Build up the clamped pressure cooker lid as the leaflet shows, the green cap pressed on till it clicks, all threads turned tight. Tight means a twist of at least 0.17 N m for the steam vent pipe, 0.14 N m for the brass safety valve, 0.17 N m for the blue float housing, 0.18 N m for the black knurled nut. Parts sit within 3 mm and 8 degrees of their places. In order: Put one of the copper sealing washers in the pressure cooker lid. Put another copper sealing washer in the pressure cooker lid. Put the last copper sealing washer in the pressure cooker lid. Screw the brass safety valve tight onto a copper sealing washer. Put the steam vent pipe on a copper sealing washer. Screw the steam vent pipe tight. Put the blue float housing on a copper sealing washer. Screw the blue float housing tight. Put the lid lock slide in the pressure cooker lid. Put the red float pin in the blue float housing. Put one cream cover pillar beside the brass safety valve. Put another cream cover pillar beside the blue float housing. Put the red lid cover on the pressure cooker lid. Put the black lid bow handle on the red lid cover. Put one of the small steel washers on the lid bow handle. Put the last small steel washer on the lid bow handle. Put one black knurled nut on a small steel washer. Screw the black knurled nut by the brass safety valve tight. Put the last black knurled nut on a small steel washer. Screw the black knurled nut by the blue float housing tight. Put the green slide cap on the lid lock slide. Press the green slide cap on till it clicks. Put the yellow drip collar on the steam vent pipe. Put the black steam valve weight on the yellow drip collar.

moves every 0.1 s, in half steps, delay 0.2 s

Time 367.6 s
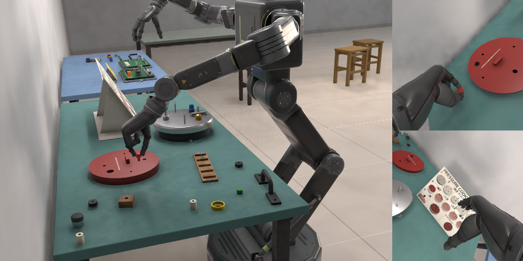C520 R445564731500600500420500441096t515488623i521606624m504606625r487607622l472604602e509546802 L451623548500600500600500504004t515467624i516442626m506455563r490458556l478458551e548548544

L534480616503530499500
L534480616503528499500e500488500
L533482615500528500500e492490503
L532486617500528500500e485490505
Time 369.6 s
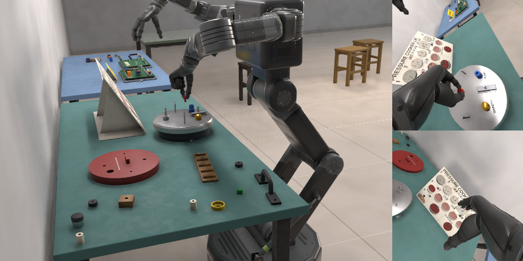C520 R445564731500600500419500441096t515488623i521606624m504606625r487607622l472604602e509546802 L484613665500600500557500418004t516467624i516442626m506455563r490457556l478458551e514544568

L519514560502516501500t500489497
L513510531
hold
L503498499
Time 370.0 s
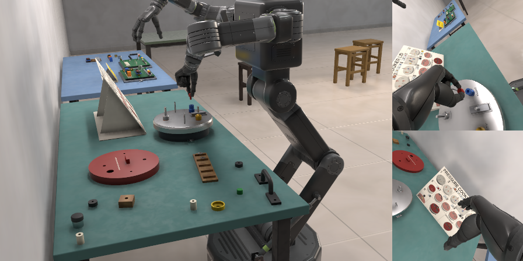C520 R445564731500600500419500441096t515488623i521606624m504606625r487607622l472604602e509547802 L489616681500600500546500411004t516467624i516442626m506455563r490457556l478458551e505547581

hold
hold
L501498498500502500500
L501500498
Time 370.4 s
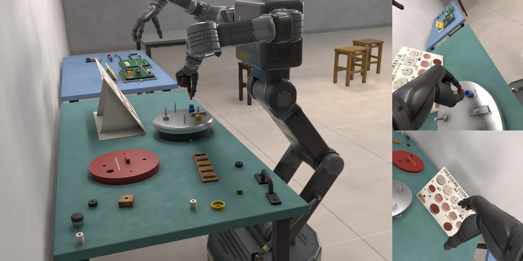C520 R445564731500600500420500441096t515488623i521606624m504606625r487607622l472604602e508547802 L489616681500600500546500411004t515467624i516442626m506455563r490457556l478458551e504548583

L500510500
L500522500
L500524500
L501520498
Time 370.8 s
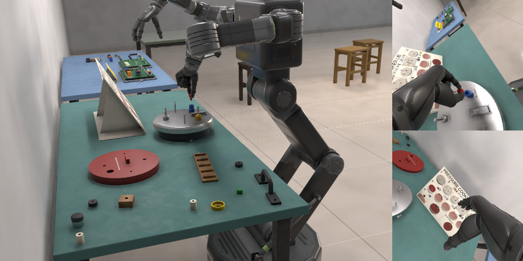C520 R445564731500600500419500441096t515488623i521606624m504606625r487607622l472604602e509547802 L489617681500600500545500411004t515467624i516442626m506455563r490457556l478458551e504548583

L503514499
L503510499
L501508498
L501508498
